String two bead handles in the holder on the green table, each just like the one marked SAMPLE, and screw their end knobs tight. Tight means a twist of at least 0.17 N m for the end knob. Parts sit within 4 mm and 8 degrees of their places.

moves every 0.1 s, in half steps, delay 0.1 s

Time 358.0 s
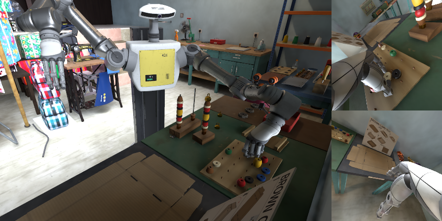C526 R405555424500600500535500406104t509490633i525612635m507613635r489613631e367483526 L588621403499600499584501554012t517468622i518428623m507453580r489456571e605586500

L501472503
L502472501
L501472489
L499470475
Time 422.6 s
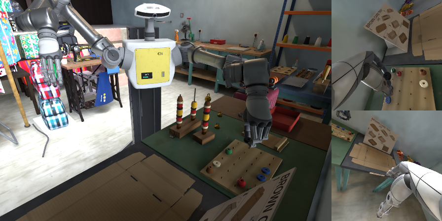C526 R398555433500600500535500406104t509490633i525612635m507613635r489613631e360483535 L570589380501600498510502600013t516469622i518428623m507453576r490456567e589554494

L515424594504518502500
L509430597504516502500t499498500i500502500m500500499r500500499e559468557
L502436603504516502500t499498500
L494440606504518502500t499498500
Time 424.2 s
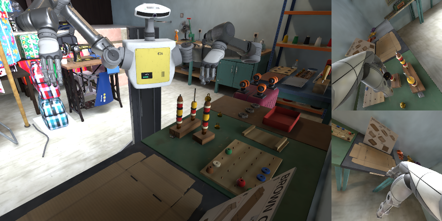C526 R398555433500600500535500406104t509490633i525612635m507613635r489613631e360483535 L546567459501600499555500584013t516470622i518429623m507453575r490456567e623546535

L487514514t499498500
Lt499498499
Lt499497499
L499498502
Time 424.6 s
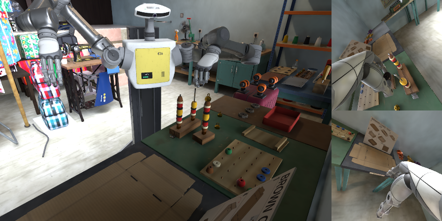C526 R399555433500600500535500406104t509490633i525612635m507613635r489613631e360483535 L542571462500600499558500582013t516470622i518429623m507453575r490456567e623548535

hold
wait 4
L501498498
hold
hold
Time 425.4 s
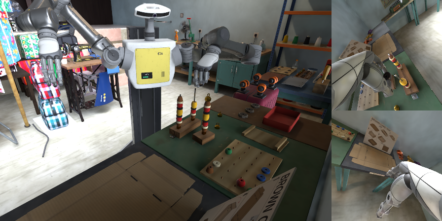C526 R398555433500600500535500406104t509490633i525612635m507613635r489613631e360483535 L541571462500600500558500582013t516470622i518429623m507453575r490456567e623548535

hold
L493500505
L486500511
L480504515
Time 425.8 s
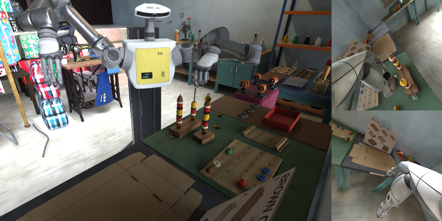C526 R399555433500600500535500406104t509490633i525612635m507613635r489613631e360483535 L540571462500600500558500582013t516470622i518429623m507453575r490456567e622548534

L478510514
L484514510
L495514506
hold
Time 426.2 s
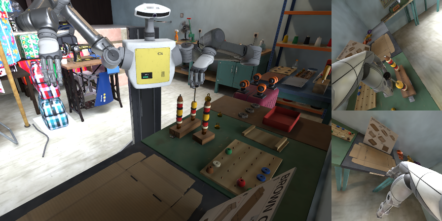C526 R398555433500600500535500406104t509490633i525612635m507613635r489613631e360483535 L537573464500600500558500582013t516470622i518429623m507453575r490456567e622549533

hold
hold
L499500502
L501502503
L501506503
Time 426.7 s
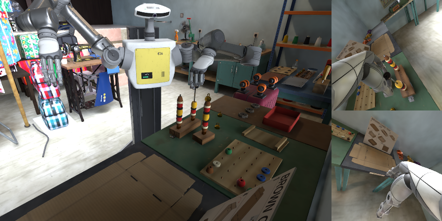C526 R398555433500600500535500406104t509490633i525612635m507613635r489613631e360483535 L537574464500600500558500582013t516470622i518429623m507453575r490456567e622550533

L501508503
L501514503
L501520503503500504500
L502524501508500511500
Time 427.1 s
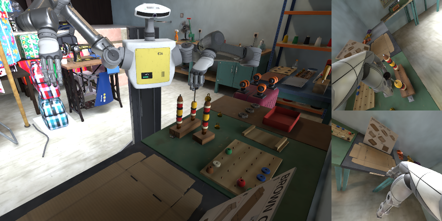C526 R398555433500600500535500406104t509490633i525612635m507613635r489613631e360483535 L537575464500600500558500582013t516470622i518429623m507453575r490456567e622551533

L502526501512500517500
L504530500516500523500
L504534500518500527500
L504540500518500527500
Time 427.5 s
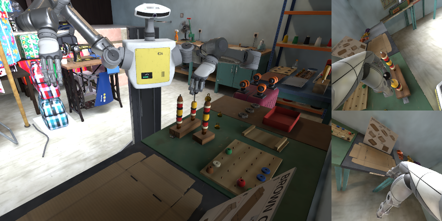C526 R398555433500600500535500406104t509490633i525612635m507613635r489613631e360483535 L537582464489599508558500582013t516470622i518429623m507453575r490456567e623556535

L502546501517500526500
L501538503511500519500
L501526503507498512500
hold
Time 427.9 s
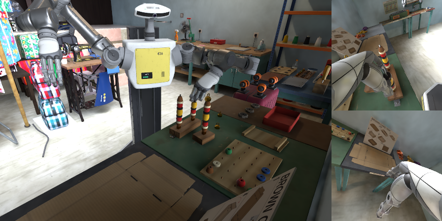C526 R399555433500600500535500406104t509490633i525612635m507613635r489613631e360483535 L536590465472594519558500582013t516470622i518429623m507453575r490456567e624564539

L501502503502500501500
hold
hold
Lt500498500i500501500
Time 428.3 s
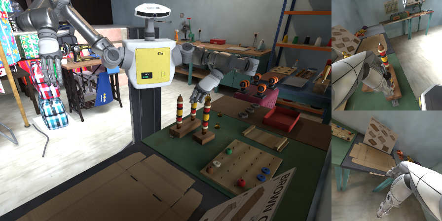C526 R398555433500600500535500406104t509490633i525612635m507613635r489613631e360483535 L537592465470593521557500582013t516470622i518429623m507453575r490456567e624565539

Lt500499500
Lt500501500i500499500
hold
Lt500501500i500499500
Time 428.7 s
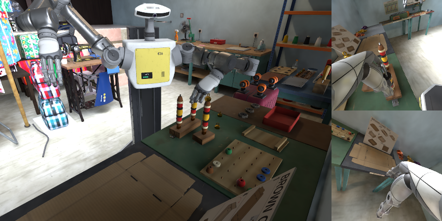C526 R398555433500600500535500406104t509490633i525612635m507613635r489613631e360483535 L537592465470593521557500582013t516470622i518429624m507453575r490456567e624565539

Lt500501500i500499500
Lt500503500i500497500
Lt499505500i499495500m500500501r500500501
Lm500500503r500501503
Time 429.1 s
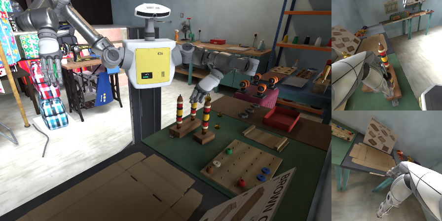C526 R398555433500600500535500406104t509490633i525612635m507613635r489613631e360483535 L537592465470593521557500582016t516471622i518427624m507453575r490456567e624565539

Lm500500504r500501504
L502498501
L509498495
L516498490m499500501r500500501
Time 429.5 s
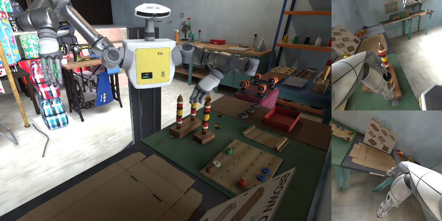C526 R398555433500600500535500406104t509490633i525612635m507613635r489613631e360483535 L537592465470593521557500582022t515476622i517423624m507453579r490457570e624565539

L526498483
L532492480500498500500
L535476477499492497500
L535456479497488496500
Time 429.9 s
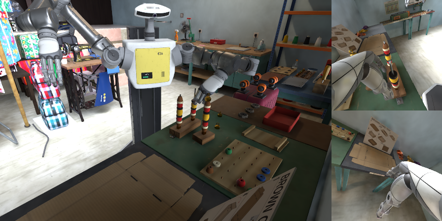C526 R398555433500600500535500406104t509490633i525612635m507613635r489613631e360483535 L541591461470593521557500582022t515476622i517422624m506453580r490457571e624565539

L527432486496484494500
L517412493496480494500
L512400494495478491500
L509396495495478491500e497432492
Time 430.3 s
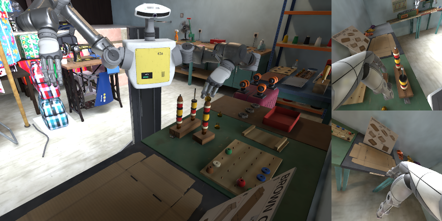C526 R399555433500600500535500406104t509490633i525612635m507613635r489613631e360483535 L547579457471594516548500588022t515476622i517422624m506453580r490457571e624557539

L507406499497478492500e496436494
L504420500498482495500e495448493
L501442503497488496500
L501462503499492497500
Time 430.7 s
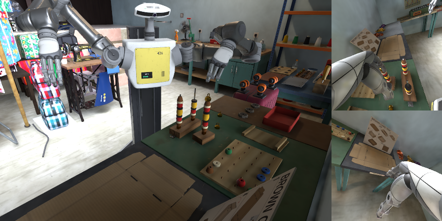C526 R398555433500600500535500406104t509490633i525612635m507613635r489613631e360482535 L549562456474596510535500594022t515476622i517422624m506453580r490457571e624544538

L501482503
hold
L499498502
L499498502498500499500
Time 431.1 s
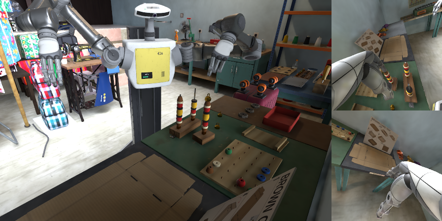C526 R398555433500600500535500406104t509490633i525612635m507613635r489613631e360483535 L549555456475597508530499595022t515476622i517422624m506453580r490457571e623541538

hold
hold
B501500500
B508504500
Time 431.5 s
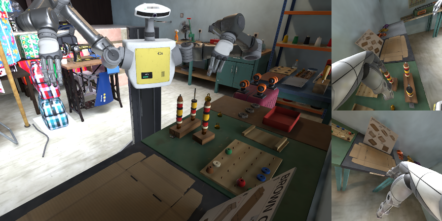C526 R398555433500600500535500406104t509490633i525612635m507613635r489613631e360483535 L549555456476597508530500595022t515476622i517422624m506453580r490457571e623541538

B520510500
B530514500
B529513500
B519508500
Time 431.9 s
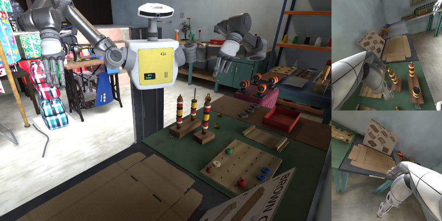C526 R403555428501600500535500406104t509490633i525612635m507613635r489613631e366482529 L554554451476597508530500595022t515476622i517422624m506453580r490457571e629541532

L493494510
hold
hold
hold
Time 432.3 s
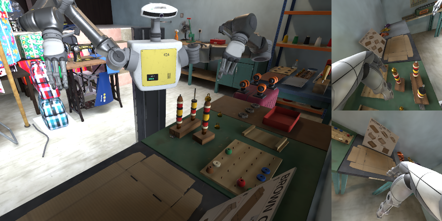C526 R407554425500600500535500406104t509490633i525612635m507613635r489613631e369483527 L557554448476597507530500595022t515476622i517422624m506453580r490457571e633541529

hold
hold
hold
hold
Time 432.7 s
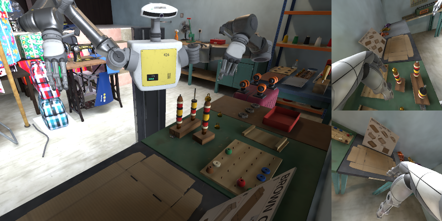C526 R408555423500600501535501406104t509490633i525612635m507613635r489613631e369483526 L558555446475597508530500595022t515476622i517422624m506453580r490457571e632541528

hold
hold
L503506490t500498500i500502500
L505514476500498500500t500497499i500503499m501500499r500500499
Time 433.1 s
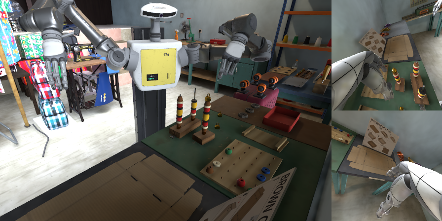C526 R408555424500600500535500406104t509490633i525612635m507613635r489613631e369483526 L558555447476597508530500595022t515476622i517422624m506453580r490457571e632541529

L507528452500496500500t500499500i500501500m501500500r499500500
L511542432500496500500i500501500
L512554415498494499500m500500501r500500501
L514558407498494499500
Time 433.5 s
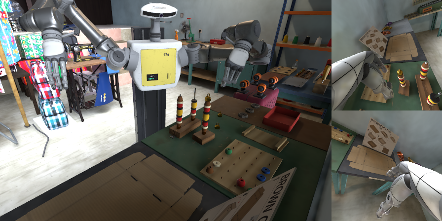C526 R408555424500600500535500406104t509490633i525612635m507613635r489613631e369483526 L560562435475597508528499596020t516474622i517424624m507453580r489457571e630545523

L514560402499494497500
L514560402497494496500
L514560402496492498500
L515560403496492498500
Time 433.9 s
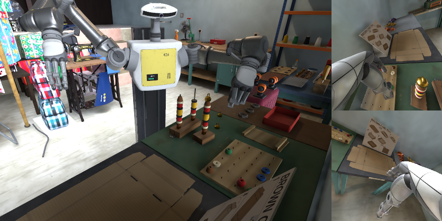C526 R408555424500600500535500406104t509490633i525612635m507613635r489613631e369482526 L562574415476597507525499597020t516475622i517425624m507453580r489457572e623552511

L516560401496492498500
L516560401496492498500
L516560401496492498500e441516438
L514560402497492496500
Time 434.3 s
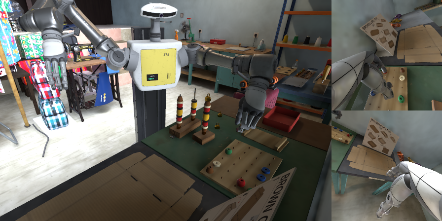C526 R407555424500600500535500406104t509490633i525612635m507613635r489613631e369482526 L565587394476597506520499598020t516475622i517425624m507453580r489457572e614558498

L515560403
L514564407496494498500
L514564416495492497500
L511564432495492497500
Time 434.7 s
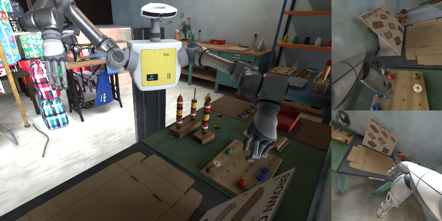C526 R407555424500600500535500406104t509490633i525612635m507613635r489613631e369482526 L568600374476597506517498599020t516475622i517425624m507453580r489457572e598561485

L507552457497494496500
L504534478
L503516493
L503504499496498498500
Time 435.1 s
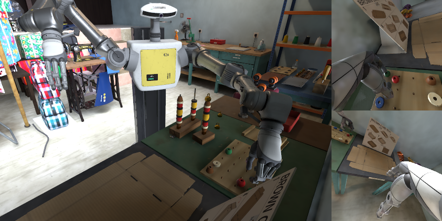C526 R407555424500600500535500406104t509490633i525612635m507613635r489613631e369482526 L569610365477597504514499599020t516475622i517425624m507453580r489457572e582562476

hold
hold
hold
L492500507
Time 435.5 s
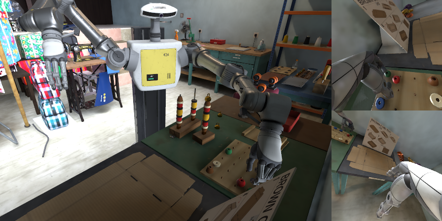C526 R408555424500600500535500406104t509490633i525612635m507613635r489613631e369482526 L570611365478597503513500599020t516475622i517425624m507453580r489457572e582563476

L485504508
L480516510499498502500
L478528509499496502500
L483532507
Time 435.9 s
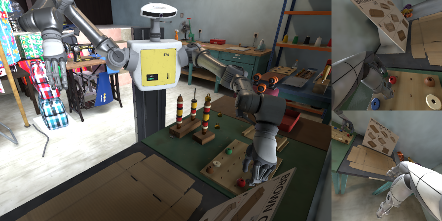C526 R407555424500600500535500406104t509490633i525612635m507613635r489613631e369482526 L566613366478597503512500599020t516475622i517425624m507453580r489457572e583565477

L493530505
L498524504
L500518504
L500508504
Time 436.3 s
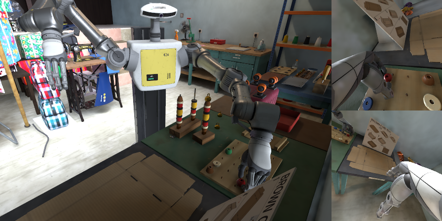C526 R407555424500600500535500406104t509490633i525612635m507613635r489613631e369483526 L565619366477597502511500599020t516475622i517425624m507453580r489457572e583569478

hold
hold
Lt500499500
hold
hold
L502498505
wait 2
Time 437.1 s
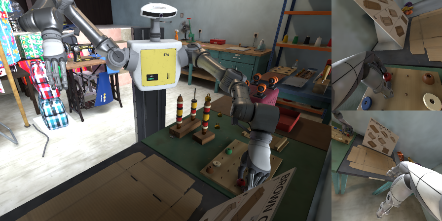C526 R407555424500600500535500406104t509490633i525612635m507613635r489613631e369482526 L565620366477597502511500599019t516474622i517425624m507453580r489457572e583570478

Lt500501500
Lt500499500i500502500
Lt501495500i501505500
hold
Lt501495500i501505500
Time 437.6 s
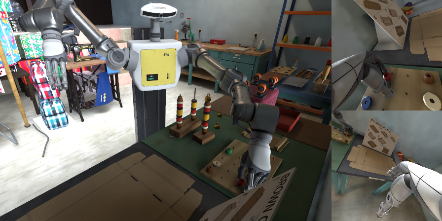C526 R407555424500600500535500406104t509490633i525612635m507613635r489613631e369482526 L565620366477597502511500599014t516471622i518428624m507453580r489457572e583570478

Lt501495500i500505500
Lt500499500i500501500
Lt500497499i500504498m500500498r500500498
Lt500495498i501506497m500500496r500500497
L501496503t500496499i500504498r500500497
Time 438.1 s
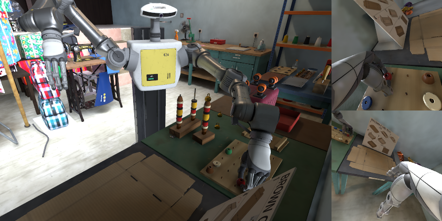C526 R407555424500600500535500406104t509490633i525612635m507613635r489613631e369482526 L565620366477597502511500599011t517468623i518430624m507453580r489457572e583570478

L501484503t500495499i500505499m500500497r500500497
L500470504t500495499m500500497r500500497
L499456506500506500500t500497499i500503499m500500497r500500497
L499444511500512500500t500497499m500500497r500499497
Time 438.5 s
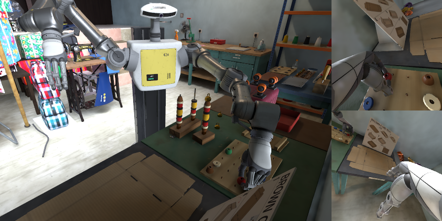C526 R407555424500600500535500406104t509490633i525612635m507613635r489613631e369482526 L565618366477597502511500599010t517468622i518431624m507453575r489457567e584569478

L495424520500520500500t500497499e509454495
L492408531500528500500t500496499r500499499
L488398543500534500500t500496499i501504499
L485398555500536500500t500495499i501505498m500500499r500499499
